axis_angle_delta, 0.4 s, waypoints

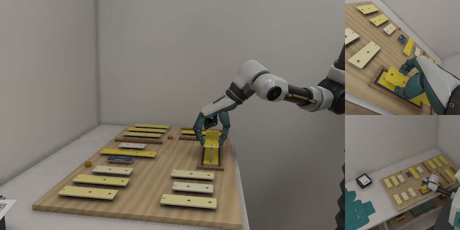R 403 -363 85, 0 -4 -100, 83 -56 2, 36, tips 16 21 124, 24 72 125, 6 72 125, -10 43 56, -22 42 51. Base. Camera 913 397 341, -44 -88 -20, -90 44 2

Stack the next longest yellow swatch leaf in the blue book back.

position: 0.0 0.0 -0.3; gripper: 2.2; thumb: 0.2 2.4 -0.6; index: -0.1 -1.2 -0.3; middle: 0.0 -1.1 -0.4; ring: 0.0 -0.1 0.0; little: 0.0 0.0 0.0
base: 0.0 0.0 0.0
